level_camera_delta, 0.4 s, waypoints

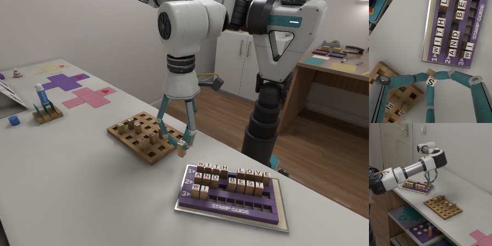R -6 358 439, 0 100 0, -55 0 -84, 16, tips 0 -12 199, 14 8 200, -13 7 200. Base. Camera 477, 0 56 83, 100 0 0

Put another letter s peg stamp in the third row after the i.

R531500457499566500485t500503499i492498498m508498497 B500500500
